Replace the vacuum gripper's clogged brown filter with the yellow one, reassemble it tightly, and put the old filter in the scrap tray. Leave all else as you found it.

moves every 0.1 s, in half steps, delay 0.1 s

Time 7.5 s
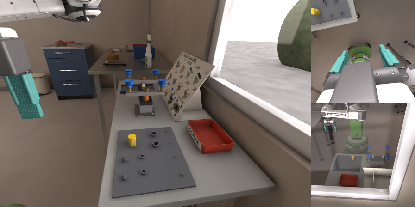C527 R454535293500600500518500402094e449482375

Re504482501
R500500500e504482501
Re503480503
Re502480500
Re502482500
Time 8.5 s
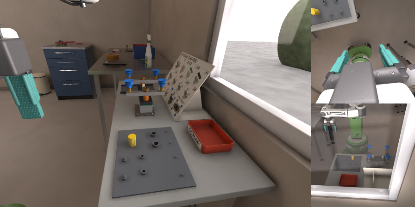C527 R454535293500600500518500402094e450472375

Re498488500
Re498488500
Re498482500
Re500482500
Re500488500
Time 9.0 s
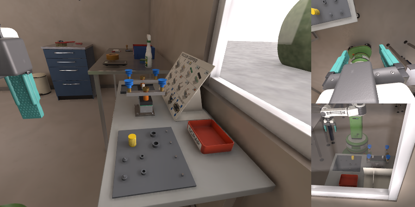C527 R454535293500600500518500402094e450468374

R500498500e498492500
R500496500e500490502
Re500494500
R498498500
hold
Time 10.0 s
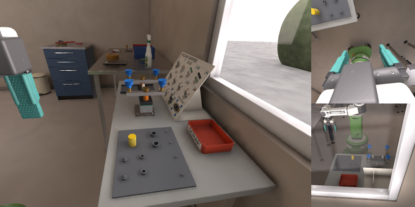C527 R454535293500600500518500402094e450466374

B501501500
B505506500
B510512500
R502500502 B515518500
B519524500
B524530500
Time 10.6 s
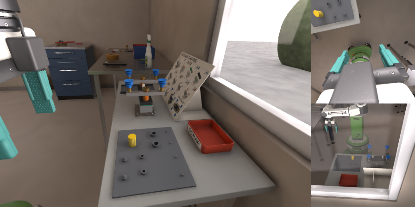C527 R458535300500600500518500402094e455466383

B528535500
B531538500
B534542500
B536545500
B537546500
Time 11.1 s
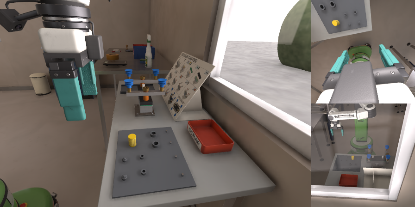C527 R471535323500600500518500402094e468466408

B537546500
B537545500
B536544500
B534542500
B531539500
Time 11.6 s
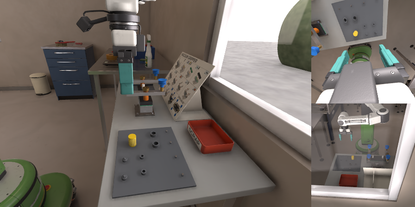C527 R487535351500600500518500402094e484466436

B528535500
B524530500
B520524501
B515518501
B510512500
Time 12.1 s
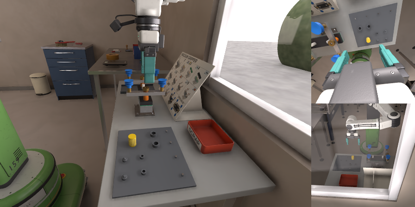C527 R497535370500600500518500402094e493466453

hold
hold
hold
hold
hold
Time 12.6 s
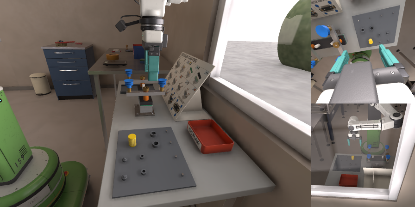C527 R498535373500600500518500402094e494466454

hold
hold
Re495526503
Re493540503
Re491546502
R499500504500508500460e491532504
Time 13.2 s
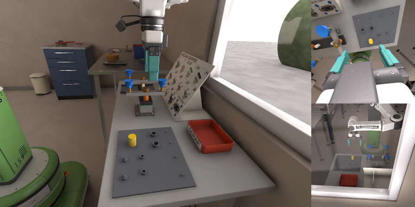C527 R498535373500600500518500402094e492472455

R498500510500520500460e490514510
R496500518500542500460e490492516
R495500521500570500460
R496500526500588500461
R496500528500596500500
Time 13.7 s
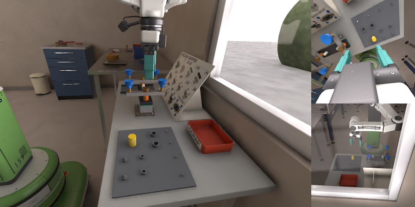C527 R497535376499600500479500402068e489472459

R496500528500600500500e485474521
R494500525500602500500e487468520
R496500526500600500500
R496500528500600500500
R496498528500600500500
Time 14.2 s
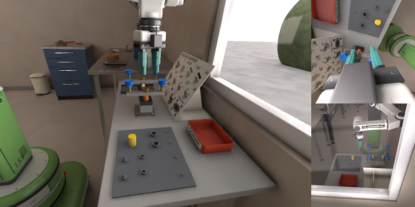C527 R497535384500600500410500456042e485466465

R494500527500600500500e484472517
R494500525500600500500
R496500528500600500500
R496500528500600500500e484478517
R496500528500602498500e481478520
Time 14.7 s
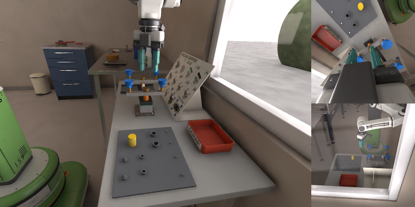C527 R495535391500600500410500544042e480460471

R496500526500602498500e472512527
R494504525500600500500e465550527
R494504525500600500500e464550525
R496508526500600500500e467538519
R497512524502598500500e476516517
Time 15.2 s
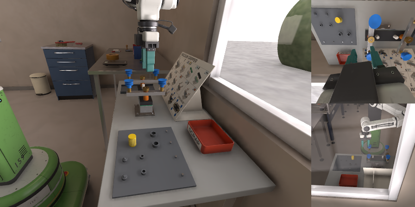C527 R494536398500600500480500598042e472467477

R497520522502596500500e478514516
R496524518500580500500
R497528512500550500500
R499524506500524500500
hold
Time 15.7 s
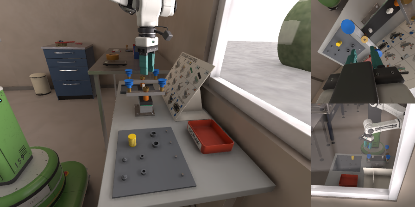C527 R493542402500600500545500589042e468470479

hold
hold
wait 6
R497508505
R494520509
R494538511
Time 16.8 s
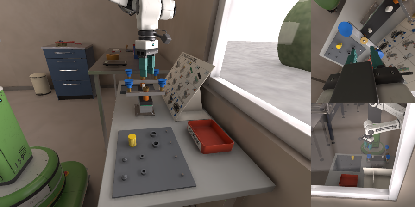C527 R493544403500600500546500589042e467471480

R494552509
R494560507
R498558502
R500546500
R500530500
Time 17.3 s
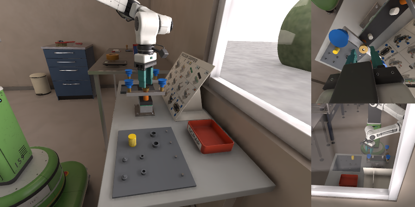C527 R492558405500600500546500589042e465479480

R500516500
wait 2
R500498500500500500460
R500498500500500500460
R500498500500500500460
hold
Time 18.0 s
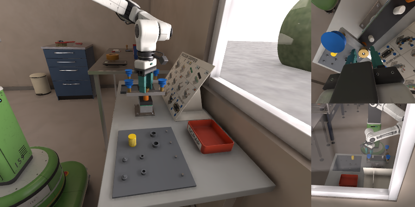C527 R492561405500600500546500589042e465480479

R500500500500500500461
hold
hold
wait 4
R498500500500456500500
R498500500500410500500
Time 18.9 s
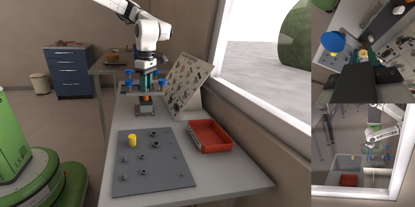C527 R492561405500600500544500590029e464482480

R498500500500390500500
R498500500500388500500
R498500498500388500500
R498500498500388500500
R498500498500388500500
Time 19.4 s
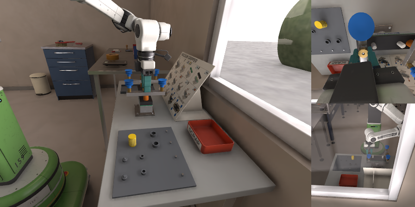C527 R492561405500600500450500587029e456496479

R498500500500388500500
R498500500500386500500e460568477
R498500498500386500500e464562476
R498500498500388500500e479536485
R498500498500388500500e495510497
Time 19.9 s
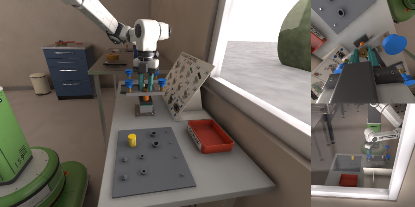C527 R492561405500600501400500503029e448510474

R500500498500388498500e503494505
R500500498500388498500e503494503
R500500498500388498500e498502500
R500500498500388498500e496506499
R500500498500388498500e498502500
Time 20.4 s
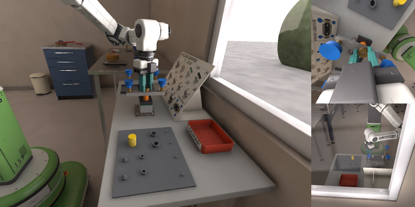C527 R492561405499600500444500417029e448510474

R500500498500388498500e498500502
R500500498500388498500e496504499
R500500500500388498500e497508497
R500500500500388498500e498502500
R500500500500388500500e500500500
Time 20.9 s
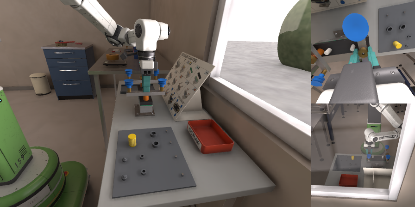C527 R492561405500600500540500408029e447510474

R500500500500390500500e498504498
R500500500500390500500e500500500
R500500500500390500500e500498500
R500500500500396500510e490516492
R500500500500434500507
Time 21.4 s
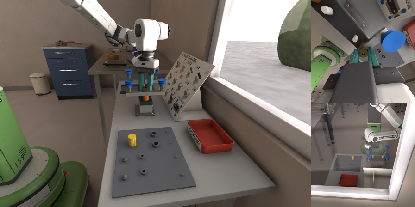C527 R492561405500600500599500484029e446512473

R500500500500474500500
hold
hold
hold
R500498500500508500500
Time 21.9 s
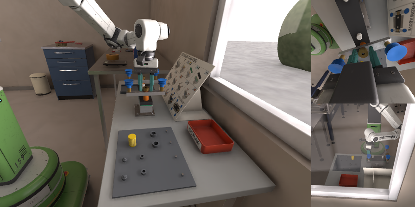C527 R492561405500600500600500504036e445513472

R500498500500544500500
R500500500500584500500e527450524
R500500500500604500500
R500500500500606500500
R498500500500606500500e535440518
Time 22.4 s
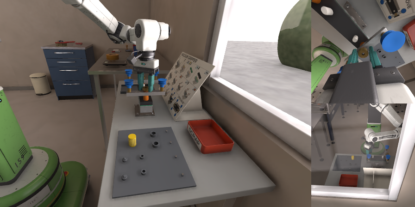C527 R492561405500600500585500447036e452502477

R500498500500608500500
R500498500500608500500
R500500500500608502500
R500500500500608502500e534442505
R500498500500608500500
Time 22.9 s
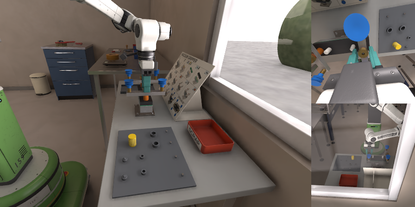C527 R492561405500600500503500400036e461487479

R500498500500606500500
R498498498500606500500
R500500500500608500500e530448494
R498500500500608500500
R500498500500608500500
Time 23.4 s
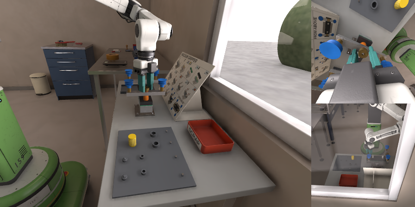C527 R492561405500600500419500442036e468474478

R500498500500608502500
R500498500500608500500
R500500500500608500500e509484496
R500500500500606500500e497502503
R500500500500606500500e498504500
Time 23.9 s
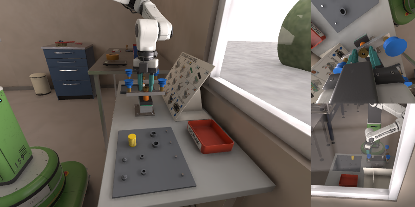C527 R492561405500600500406500535036e472467477

R500498500500608500500e500498500
R500500500500608500500e500498500
R500500500500608500500e493512503
R498500500500608500500
R498500500500608500500e500502498
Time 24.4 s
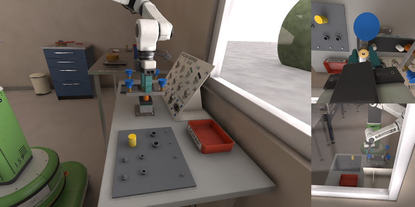C527 R492561405500600500477500597036e472467477

R500498500500608500500e503496497
R500498500500608500500e498504500
R500498500500600500500e503496497
R500500500500564500500
hold
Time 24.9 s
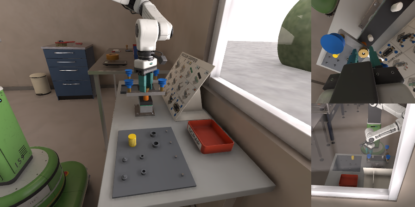C527 R492561405500600500564500577036e473466477

hold
R498500500500500500464
hold
hold
hold
hold
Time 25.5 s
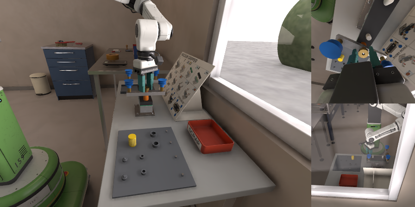C527 R492561405500600500568500573030e473466477

hold
hold
hold
R500498498500456500500
R500498498500412500500
R500498498498394500500
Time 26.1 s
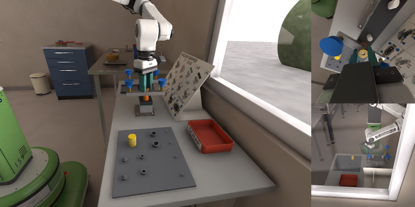C527 R492561405500600500543500590029e471470478

R500498500498392500500
R500498500500392500500
R500498498500392498500
R500498498500392498500
R500498500500392500500
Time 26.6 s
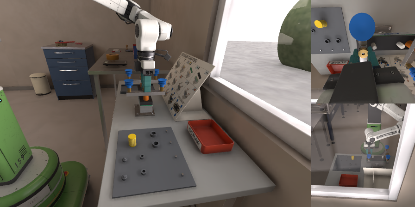C527 R492561405500600501449499586029e463483479

R500498500498392500500
R500498500498392500500
R500498500500392498500
R500498498500392498500
R500498500500392500500
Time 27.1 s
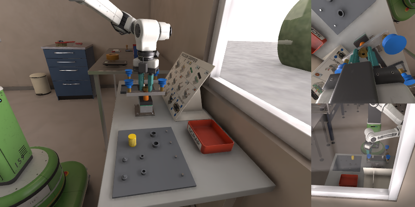C527 R492561405500600501400500505029e455497478

R500498500498392500500
R500498500498392498500
R500498500500392498500e476540487
R500498500500392500500e491518494
R500498500500392500500e497506497
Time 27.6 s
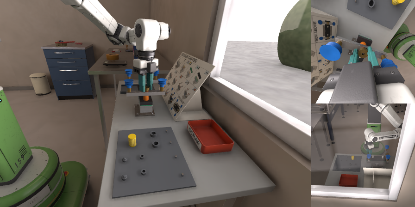C527 R492561405499600500440500420029e448509474

R500498500500392498500e497506497
R500498500500392498500e495508497
R500498500500392500500e500500500
R500498500500392500500e503494503
R500498500500392500500e500498500
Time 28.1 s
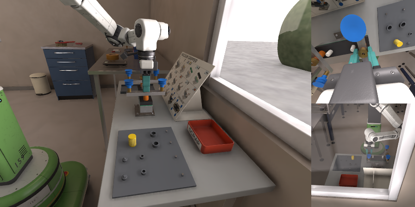C527 R492561405500600500534500406029e447510474

R500498500500392500500e497506497
R500498500500392500500e500500500
R500498500500392500500e503494503
R500498500500394500500e503492503
R500498500500400500510e495510495
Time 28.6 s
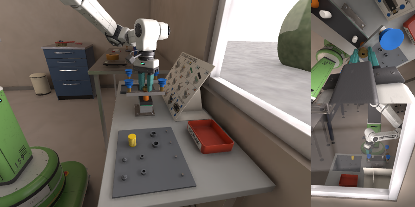C527 R492561405500600500597500476029e447510474

R500498500500436500507
R500498500500474500500
hold
hold
hold
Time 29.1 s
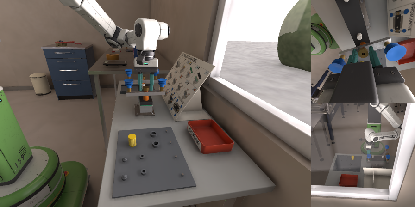C527 R492560405500600499600500505036e446512473

R498500498500508500500
R500500498500544500500
R500500500500584500500e528450522
R500500502500604500500
R500500500500608500500e536436522
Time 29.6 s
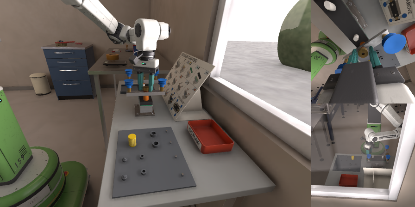C527 R492561405500600500590500456036e451504477

R498500500500608500500
R498498500500608500500
R500498500500606500500e533442509
R500498500500606500500
R500500500500608500500
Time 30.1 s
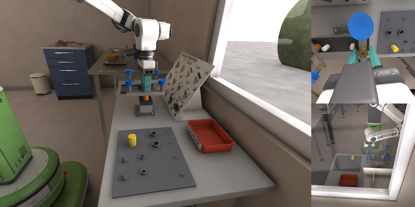C527 R492561405500600500513500401036e460488480

R500500500500608500500
R500500500500608502500e534446495
R500498500500608502500
R500498500500606500500
R498498500500606500500
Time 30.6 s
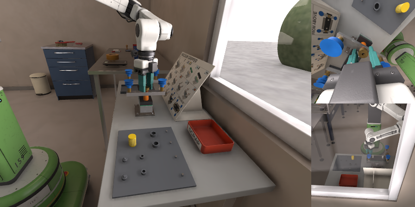C527 R492561405500600500425500434036e467475479

R500498500500608500500e529450488
R500500500500608500500
R500500500500608500500e511480494
R500498500500608500500e505492495
R500498500500608500500e498502502
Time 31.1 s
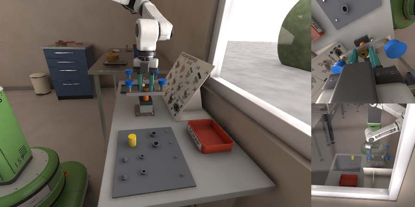C527 R492561405500600500403500526036e472467477

R500500500500608500500e497502503
R498500500500606500500e496508501
R500498500500608500500e500498500
R500500500500608500500e500500498
R500500500500608500500e502496498
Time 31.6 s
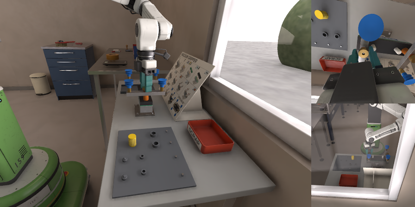C527 R492561405500600500468500595036e472467477

R500498500500608500500e497500503
R500498500500608500500e493510503
R500500500500606500500e498502502
R500500500500600500500e502496498
R500500500500564500500
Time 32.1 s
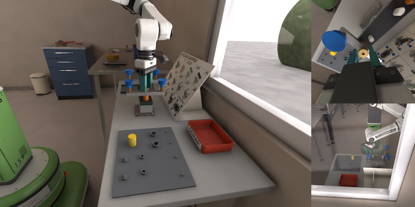C527 R492561405500600500559500581036e472467477

R498500500500524500500
R498500500500504500500
R500500498500500500464
hold
R500498500
hold
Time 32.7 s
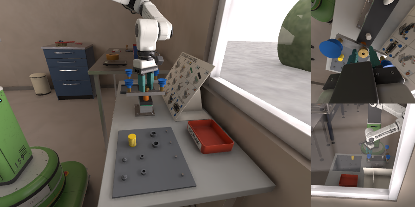C527 R492561405500600500568500574036e472467477

hold
hold
hold
hold
R500500500500456500500
R500500500500412500500
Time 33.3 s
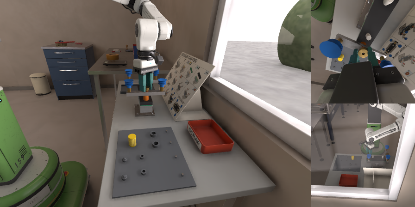C527 R492560405500600500559500581029e471468477

R498500500500394500500
R498500500500394500500
R498500500500392500500
R498500500500392500500
R498500500500392500500
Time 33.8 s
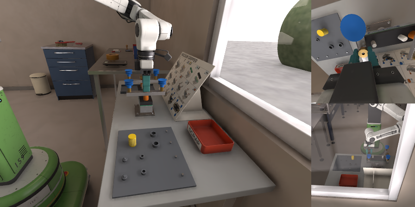C527 R492560405500600500466500594029e464481480

R498500498500392500500
R498500498500392500500
R498500498500392500500
R498500498500392498500
R498500498500392498500
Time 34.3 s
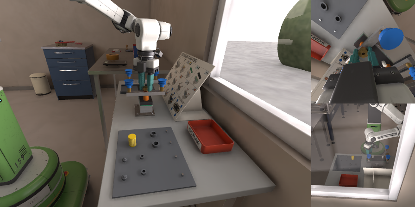C527 R492560405500600501403500524029e456495479

R500500498498392500500
R500500498498392500500
R500500498498392498500
R500500498500392498500e475540484
R500500498500392498500e489514494
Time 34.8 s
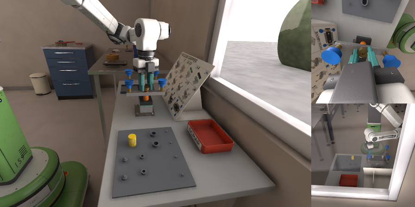C527 R492560405499600500426500433029e448509474

R500500498500392498500e494506499
R500500498500394498500e496506499
R500500498500394498500e500500502
R500500500500392498500e502496502
R500500500500392498500e498502500
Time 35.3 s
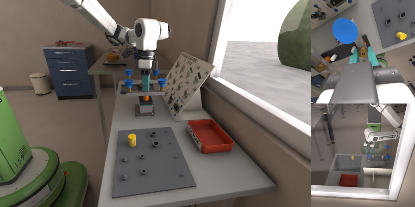C527 R492560405499600500515500401029e447510474

R500500500500392500500e497504497
R500500500500392500500e500500500
R500500500500392500500e502498502
R500500500500392500500e500502500
R500500500500392500500e497506497
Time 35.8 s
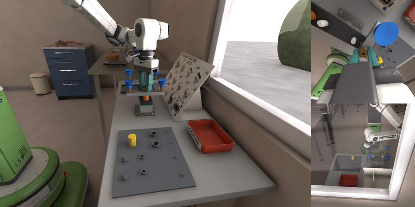C527 R492560405500600500590500457029e447510474

R500500500500400500510e486522489
R500500500500436500507
R500500500500474500500
hold
hold
